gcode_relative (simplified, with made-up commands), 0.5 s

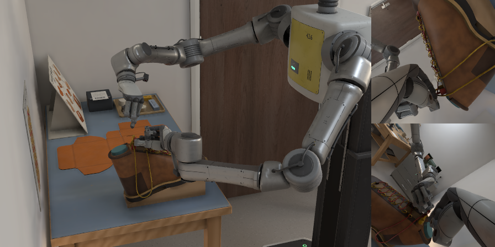R 727 -39 276, 23 28 -93, -19 95 24, 0, tips 22 47 87, 19 50 134, 7 47 81, -10 43 72. L 725 11 240, 88 -47 -9, 48 87 12, 0, tips 19 -45 123, 19 -58 124, 7 -48 70, -11 -46 62. Base. Camera 941 1406 935, -24 -88 -41, -96 27 -2

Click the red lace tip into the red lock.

T1 G91 G1 X-6.9 Y44.2 Z-4.5 A-2.1 B-0.9 C-11.8 S0.0
T1 M100 (index) 0.5 -1.2 0.3
T2 G91 G1 X1.5 Y0.4 Z-4.5 A0.1 B0.5 C0.0 S0.0
T2 M100 (thumb) 0.0 -2.1 0.1
T2 M100 (middle) -1.0 0.1 0.4
T2 M100 (ring) 0.0 0.5 1.6
